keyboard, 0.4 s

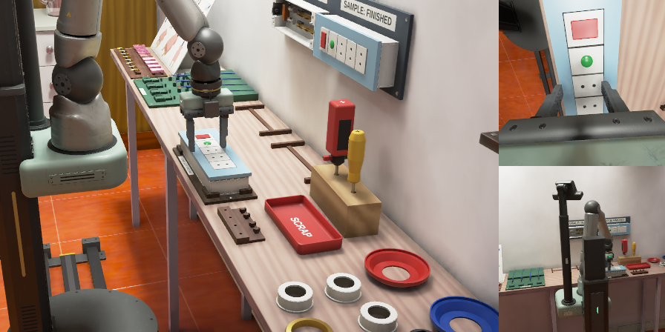R -78 545 1359, 2 100 1, 95 -2 32, 62. Base. Camera 619, 1 40 92, 100 -3 0

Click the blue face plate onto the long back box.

> d9 f19 w2 j1
